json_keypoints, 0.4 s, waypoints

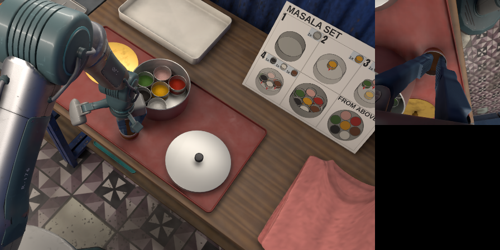R 530 10 38, 0 0 -100, -66 75 0, 12. Base. Camera 109 -280 1050, 45 11 -89, 38 -92 7
{"arm": {"points": [529.6, 9.8, 158.3, 540.1, -1.9, 38.3, 519.0, 22.1, 38.3]}, "base": [0.0, 0.0, 0.000]}

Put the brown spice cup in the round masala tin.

{"arm": {"points": [529.8, 9.7, 164.8, 541.4, -3.4, 44.8, 518.4, 23.0, 44.8]}, "base": [0.5, -0.2, 0.000]}
